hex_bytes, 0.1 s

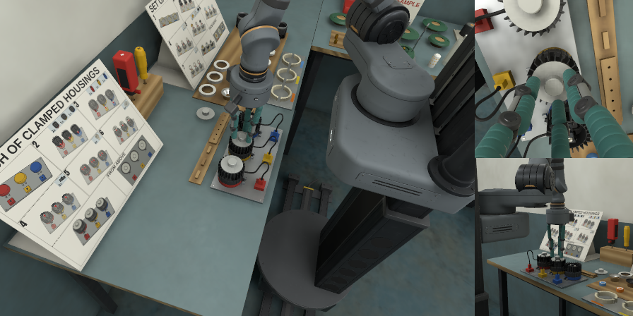R 79 627 590, 0 100 0, -98 0 -21, 33. Base. Camera 1521, 8 78 62, 99 -10 0

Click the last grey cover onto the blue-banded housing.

75E84D7AC8038018DCBD1800800800
